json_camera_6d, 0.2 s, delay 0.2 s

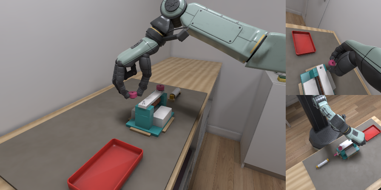R -31 -10 509, -2 92 40, -98 6 -19, 21, tips 19 36 148, 30 77 150, 8 76 150, -13 51 67. Camera 334, 2 -91 -41
{"arm": {"position": [-0.031, -0.010, 0.509], "rotation": [0.196, 0.397, -0.896, -0.980, 0.061, -0.187], "gripper": 0.021, "thumb": [0.019, 0.036, 0.148], "index": [0.030, 0.077, 0.150], "middle": [0.008, 0.076, 0.150], "ring": [-0.013, 0.051, 0.067]}}

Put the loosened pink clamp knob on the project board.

{"arm": {"position": [-0.070, 0.010, 0.548], "rotation": [-0.363, 0.374, -0.854, -0.932, -0.169, 0.322], "gripper": 0.006, "thumb": [0.021, 0.049, 0.144], "index": [0.030, 0.073, 0.148], "middle": [0.008, 0.069, 0.147], "ring": [-0.013, 0.051, 0.067]}}
